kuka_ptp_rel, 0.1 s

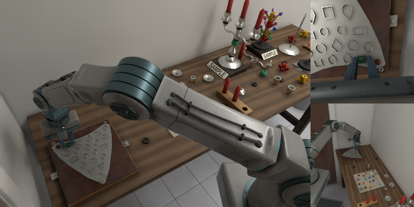R joints 15 64 -19 66 22 54 25, 654 -274 43, 1 1 -100, 88 47 1, 20. Torso joints 517. Base. Camera 381 229 746, -4 -70 -71, -100 3 2

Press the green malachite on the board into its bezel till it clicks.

PTP_REL {A1 0.00, A2 -0.16, A3 -0.05, A4 -0.15, A5 -0.07, A6 0.32, A7 0.07}
